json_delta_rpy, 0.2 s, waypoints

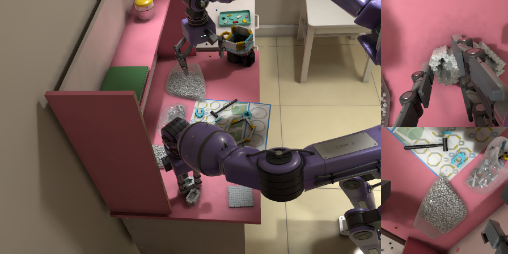R 699 -220 232, 0 0 -100, 89 45 0, 128. L 735 132 29, 0 0 -100, -49 87 0, 31. Camera 530 787 1074, 16 -64 -75, -99 -11 -12

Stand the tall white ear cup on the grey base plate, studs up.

{"right": {"position": {"x": 0.1, "y": 0.0, "z": 0.0}}, "left": {"position": {"x": 0.0, "y": 0.0, "z": 9.0}, "grip": 0.23}}
